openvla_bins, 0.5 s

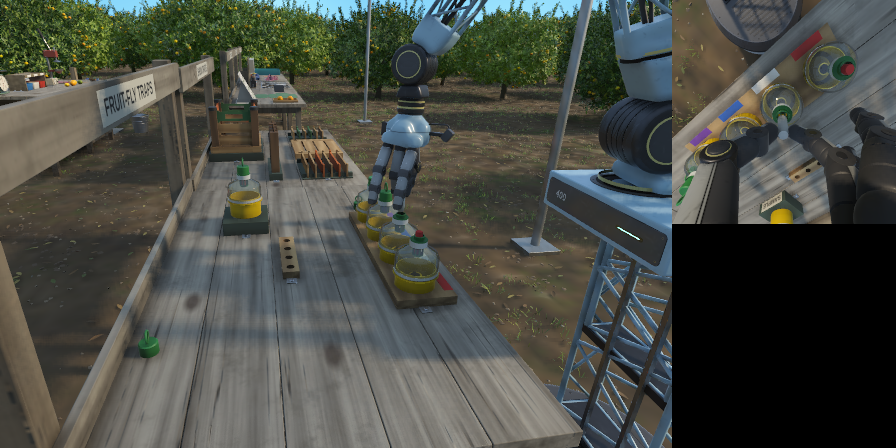R 158 -82 1017, -4 94 35, -52 28 -81, 11, tips 0 -19 175, 30 95 176, 0 15 178, -30 95 176. Base. Camera 518, 1 -92 -39

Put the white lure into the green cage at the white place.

128 151 138 128 128 128 0 128 128 128 128 128 128 128 129 128 128 128 128 128 128 128
